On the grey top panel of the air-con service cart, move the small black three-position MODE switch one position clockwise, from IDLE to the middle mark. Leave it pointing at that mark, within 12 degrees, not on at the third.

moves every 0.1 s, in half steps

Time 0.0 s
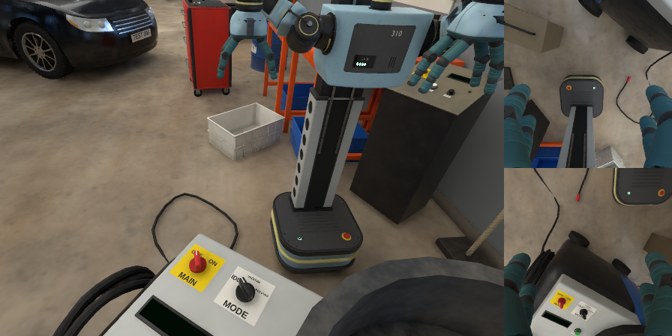C537 R500557423500600500599500510112t519434631i519566631m481566631r481434631e487508499 L599544379500600500401500490112t519566631i519434631m481434631r481566631e641514439

R503498504 L503500504
R503502504 L503504504
R502514502e500516498 L503514504e498516500
R502530502e500532498 L503530504e498532500
R502546502e500546498 L503546505e504544499
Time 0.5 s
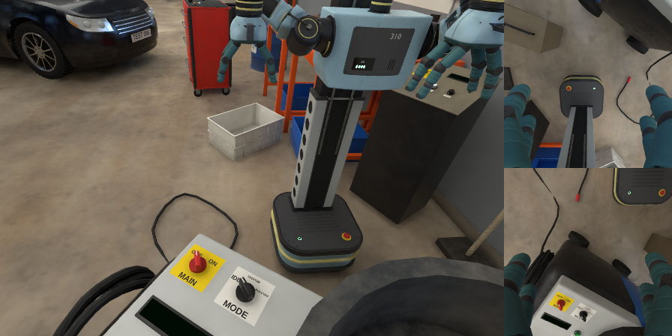C537 R501560423500600500599500510112t519434631i519566631m481566631r481434631e487510499 L599547379500600500401500490112t519566631i519434631m481434631r481566631e641516439

R500558502e500552498 L503560505e511550496
R501558504e500554498 L503560504e509552496
R503550504e500550498 L503552504e502552498
R503544504e500548498 L503544504e498548500
R502544502e500546498 L503544505e498548500
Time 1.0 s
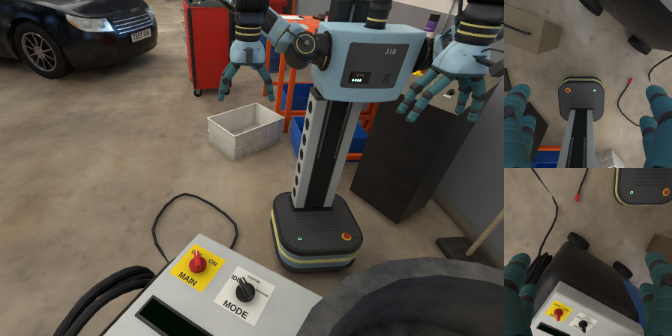C537 R501572423500600500599500510112t519434631i519566631m481566631r481434631e487521499 L599559379500600500401500490112t519566631i519434631m481434631r481566631e642527438

R502544502e500548498 L503546504e496550501
R502544502e500548498 L503544504e494550501
R500546502e500548498 L503546504e496548501
R501544504e500548498 L503546504e496548501
R501542504e500546498 L503544504e494548501
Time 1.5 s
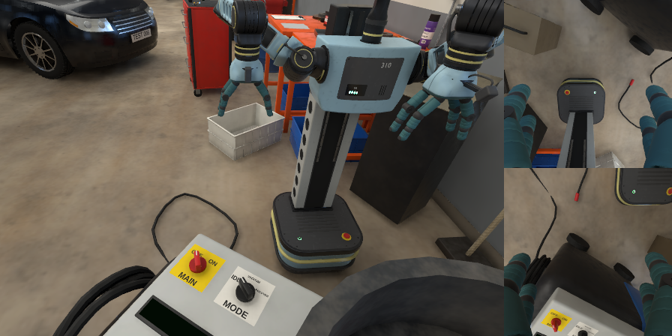C537 R500583423500600500599500510112t519434631i519566631m481566631r481434631e487532499 L599570379500600500401500490112t519566631i519434631m481434631r481566631e642537438

R503532504e502544498 L503534504e485548505
R502520502e502532498 L503520504e483538505
Le485520507
hold
hold
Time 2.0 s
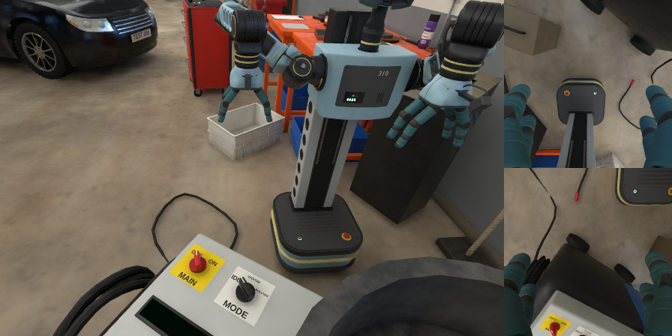C537 R500586423500600500599500510112t519434631i519566631m481566631r481434631e487538499 L599573379500600500401500490112t519566631i519434631m481434631r481566631e640544439

hold
R502504487496498501500t500503500i500497500m500497500r500503500
R502510467492496500500t500512500i500488500m500488500r500512500
R500522429483492497500
R498530396475488497500t500511500i500489500m500489500r500511500
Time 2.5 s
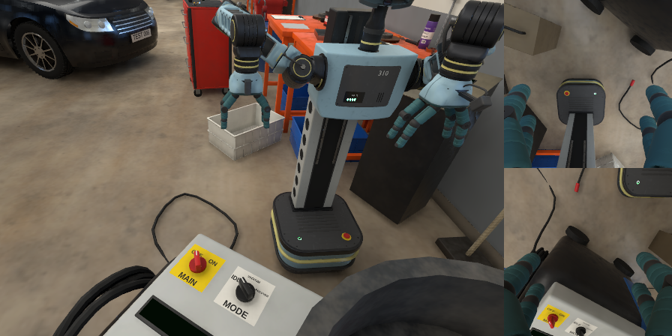C537 R500589415501600494599500514094t519445631i519555632m481555632r481445632e486539495 L599573379500600500401500490112t519566631i519434631m481434631r481566631e640544439

R498536376469484496500t500511499i500490499m500490499r500510499
R498536368467484496500t500511500i500489500m500489500r500511500
R496534366467484496500t500511500i500489500m500489500r500511500
R496534366465484497500t500512500i500488500m500488500r500512500
R496534366465484497500t500512500i500489500m500489500r500511500
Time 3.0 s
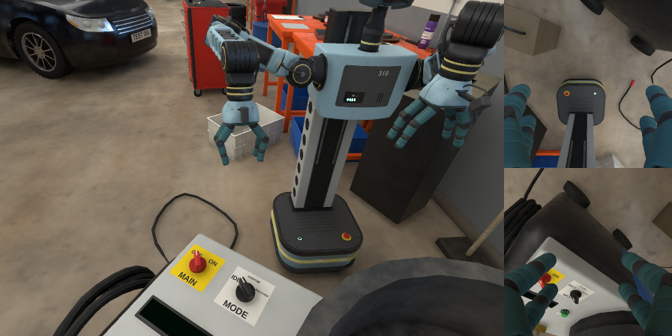C537 R500597385507596472597501526061t519463631i519540631m481540631r481460631e481547477 L599574379500600500401500490112t519566631i519434631m481434631r481566631e640544439

R494534367465484497500t500511500i500489500m500489500r500511500
R493532365464484495500t500505500i500490500m500490500r500510500
R493534365462486495500t500504500i500495500m500495500r500505500
R496536366462486495500
R498540370463486497500t500506499i500493499m500493499r500507499
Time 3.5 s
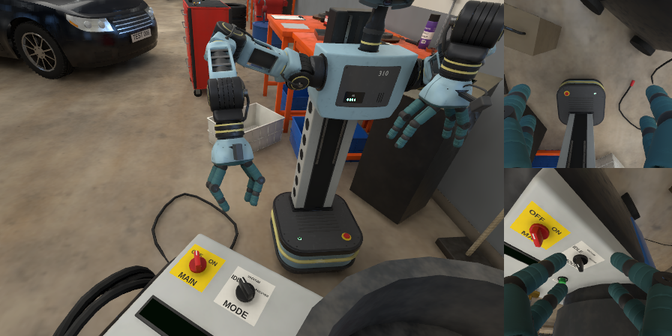C537 R498605354515586452593505537043t519471631i519530631m481530631r481470631e486549459 L599573379500600500401500490112t519566631i519434631m481434631r481566631e640544439

R501544382465486497500t500501500i500498500m500498500r500502500
R504546399469488498500t500499500
R504540430477490498500i500501500m500501500r500499500
R506530458484494499500
R504516481
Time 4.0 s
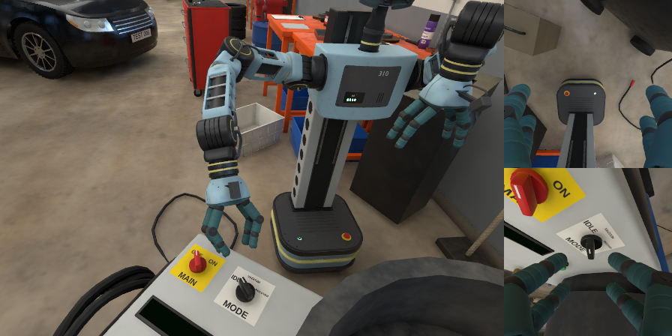C537 R499614335521577440590510543040t519472631i519528631m481528631r481472631e491556445 L599574379500600500401500490112t519566631i519434631m481434631r481566631e640544439

hold
R504500499496500501500
hold
hold
R503496504
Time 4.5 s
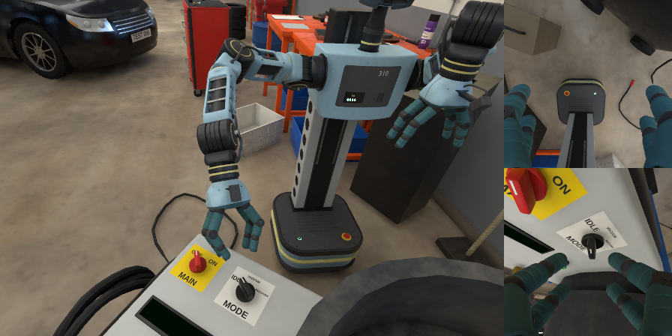C537 R499615335521576438589511543040t519472631i519528631m481528631r481472631e492557444 L599574379500600500401500490112t519566631i519434631m481434631r481566631e640544439

L503504505e500508498
Re502512500 L503512505e500516498
Re502518500 L505520505e498526498
R502496502e502524500 L503530505e496534501
Re504528501 L503536505e496540501
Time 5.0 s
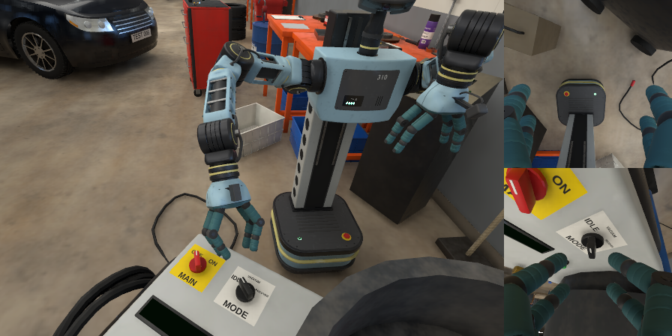C537 R499614335521576438589511543040t519472631i519528631m481528631r481472631e491559445 L599578379500600500401500490112t519566631i519434631m481434631r481566631e641547439

Re504530501 L503542505e496546501
Re504532501 L503544504e494550501
Re506532499 L503546504e496550499
Re506532499 L503546504e498548498
Re506532499 L503544505e496546501
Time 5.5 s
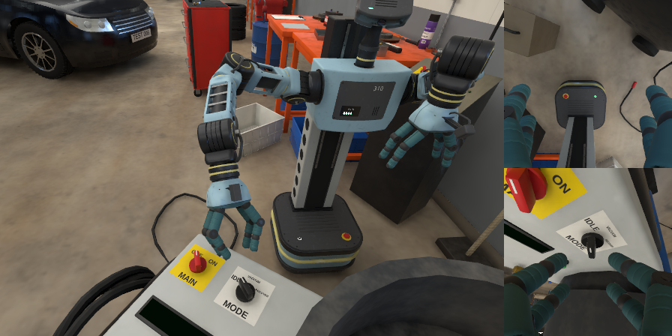C537 R499614335521576438589511543040t519472631i519528631m481528631r481472631e492566445 L599588379500600500401500490112t519566631i519434631m481434631r481566631e641557439

R501498504e508530498 L503538505e494544501
Re505526497 L503530505e492538502
R503500504 L503522505e494528501
L503514504
R502498502
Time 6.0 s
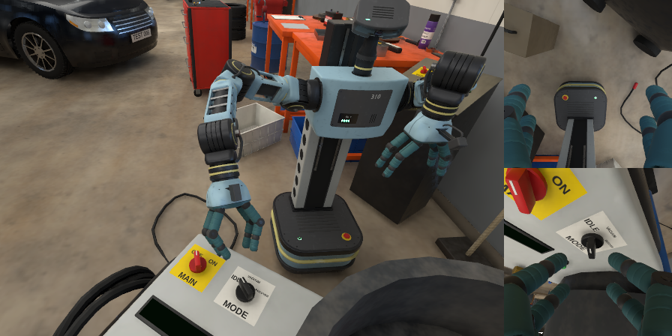C537 R499615335521576438589511543040t519472631i519528631m481528631r481472631e493571446 L599593379500600500401500490112t519566631i519434631m481434631r481566631e640564439

hold
hold
R505502495500500498500t500505500i500495500m500495500r500505500
R511506484499498496500
R518514468497498495500t500505500i500495500m500495500r500505500
R522524457496496493500t500505500i500495500m500495500r500505500
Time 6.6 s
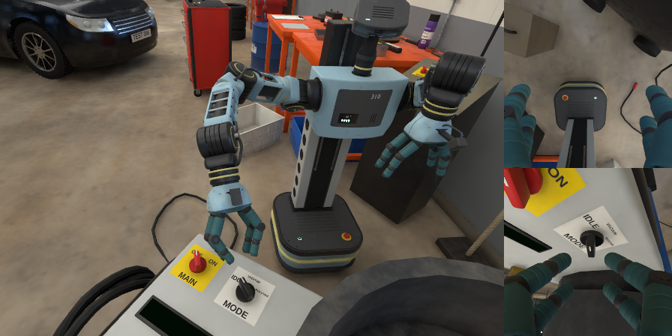C537 R501616332523575438589509544031t519476631i519524631m481524631r481476631e495572442 L599594379500600500401500490112t519566631i519434631m481434631r481566631e640564439

R524534456496496493500t500503499i500495499m500495499r500505499
R521538461496496493500t500510497i500485495m500485495r500515495
R517536472495498495500t500503500i500495499m500495499r500505499
R513530481495498495500t500507499i500489497m500489497r500511497
R508522488t500501502i500500503m500500503r500500503
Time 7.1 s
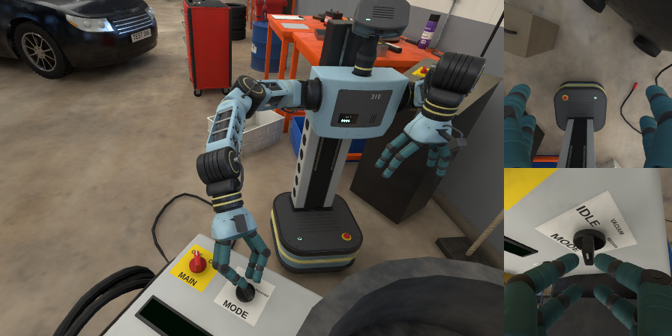C537 R505624323528572437588506546013t519484630i519513629m481513629r481487629e501578434 L599594379500600500401500490112t519566631i519434631m481434631r481566631e640564439

R505514495t500502501i500500502m500500502r500500502
R502508500t500502501i500506502m500500502r500500502
Rt500504501m500497501r500503501
Rt500505500m500496500r500504500
Rt500503500m500496500r500504500
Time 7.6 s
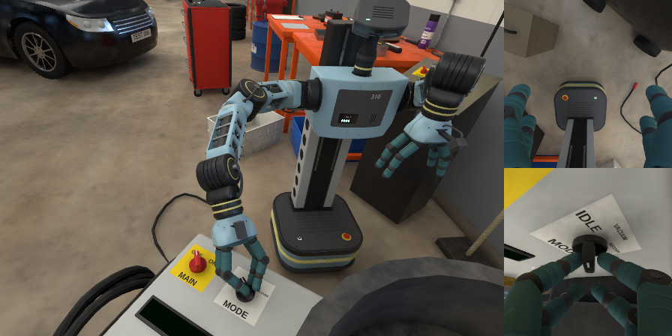C537 R505626322529572437588505546013t519488632i519517631m481510631r481490631e502580433 L599594379500600500401500490112t519566631i519434631m481434631r481566631e640564439

Rt500500499m500495500r500505500
hold
Rt500504499i500497499m500498499r500502499
Rt500512495i500484494m500487493r500513493
Rt500520491i500473487m500476485r500524485
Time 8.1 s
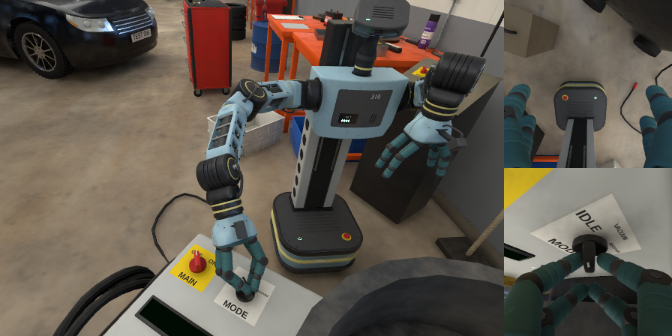C537 R505626322529572437588505546009t519490631i519514630m481506630r481494630e502579433 L599594379500600500401500490112t519566631i519434631m481434631r481566631e640564439

Rt500522488i500471484m500471480r500529480
hold
R505496503500500498500
R505496503500502498500
R505496505500508498500
R505496505500520500500
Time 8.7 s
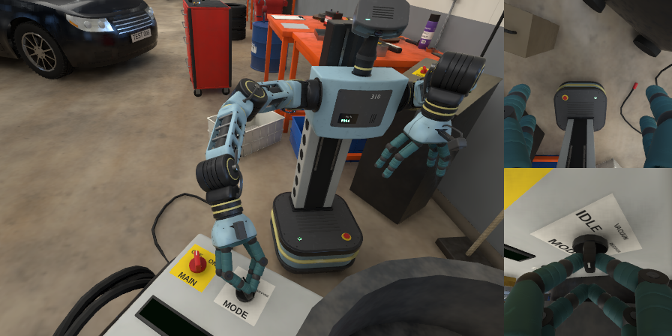C537 R505626322529571436589505545006t519491630i519513630m481505630r481495630e502579433 L599594379500600500401500490112t519566631i519434631m481434631r481566631e640564439

R507496505500538500500e506454511
R509496504502556500500
R509496504502568500500
R507496505502572500500e571428486
R507496505500574500500e560456482
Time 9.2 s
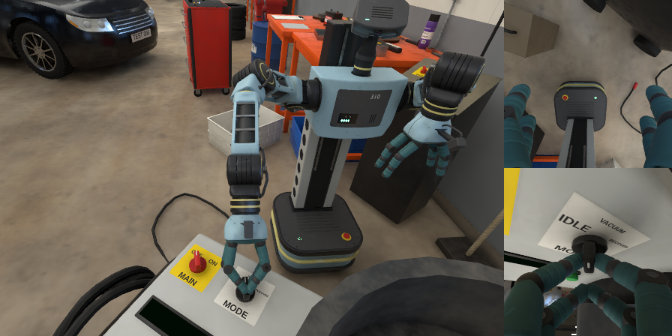C537 R505626322501572431600504506005t519490631i519512629m481505630r481495630e508565434 L599594379500600500401500490112t519566631i519434631m481434631r481566631e640564439

R507496503500574500500e539492480
R507496503500574500500e524520475
R506496501498572500500e518538470
R504494501498558500500e515542471
R504494501498540500500e512536477
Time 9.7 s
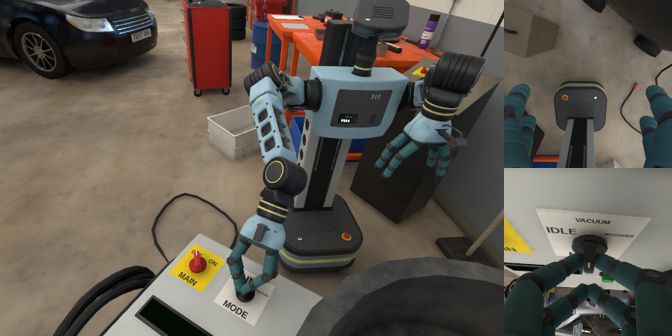C537 R505626322466572440589505455006t519491630i519512630m481505630r481495630e514567429 L599594379500600500401500490112t519566631i519434631m481434631r481566631e640564439

R505496503498522500500
hold
hold
hold
R505494503t500517492i500479490m500479487r500521487
R507492505t500506497i500493497m500492496r500508496
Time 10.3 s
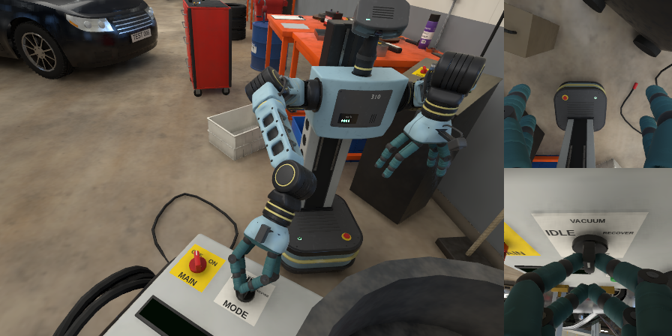C537 R505626322460572443585505447006t519490631i519513630m481505630r481495630e515569428 L599594379500600500401500490112t519566631i519434631m481434631r481566631e640564439

R507484507t500499500i500501500m500501500r500499500
R510476510
R514458520t500498500i500502500m500502500r500498500e490486512
R518444527t500497500i500504500m500504500r500496500e479486518
R520434539t500485500i500517501m500518501r500482501e473478528 L503500505
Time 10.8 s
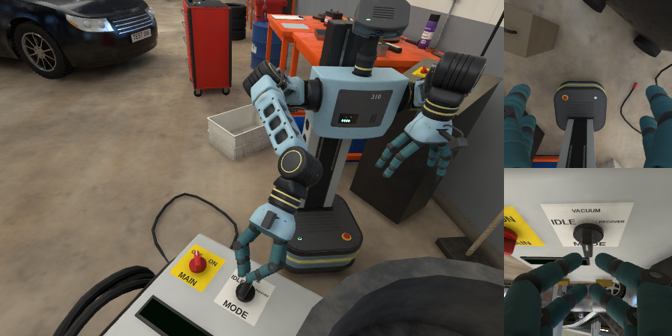C537 R507618325460572443585505447014t519486631i519516630m481509630r481491630e513566430 L599594379500600500401500490112t519566631i519434631m481434631r481566631e640564439

R524430548t500476500i500529501m500530501r500470501e474470534
R528430558t500469501i500537501m500539501r500461501e471472538
R529436562t500462500i500538500m500541500r500459500e471478536
R525450552t500471499m500532499r500468499
R518466539i500515499m500520499r500480499
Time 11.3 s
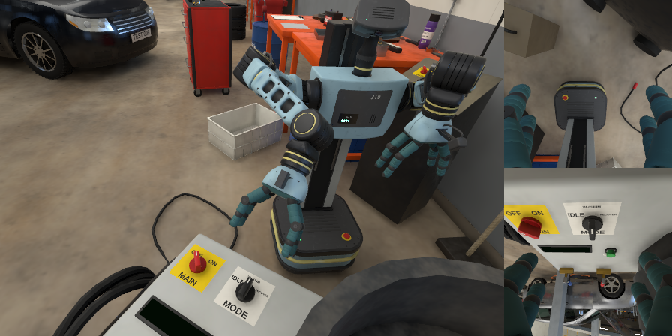C537 R513605337460571442585504447107t519439632i519562632m481560632r481440632e506560439 L599594379500600500401500490112t519566631i519434631m481434631r481566631e640564439

Rt500493499m500510499r500490499
Rm500504499r500496499
R503498504i500501500
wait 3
R501498504
R503496505
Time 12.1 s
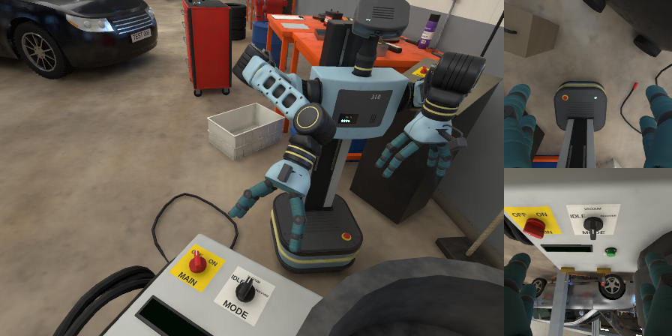C537 R513604339460572443584505447112t519434631i519566631m481566631r481434631e505559441 L599594379500600500401500490112t519566631i519434631m481434631r481566631e640564439

hold
hold
hold
hold
hold
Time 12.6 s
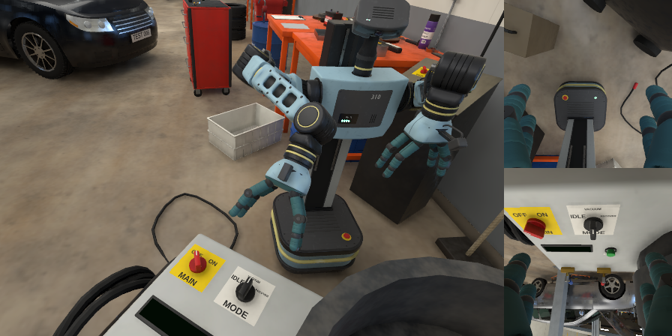C537 R514603339460572443584505447112t519434631i519566631m481566631r481434631e505559441 L599594379500600500401500490112t519566631i519434631m481434631r481566631e640564439

hold
hold
hold
hold
hold
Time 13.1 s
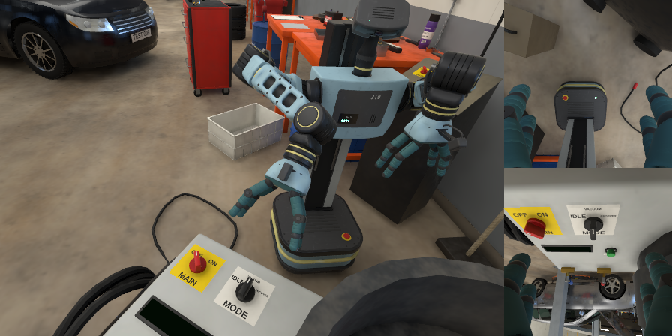C537 R514603339460572443584505447112t519434631i519566631m481566631r481434631e505559441 L599594379500600500401500490112t519566631i519434631m481434631r481566631e640564439

done
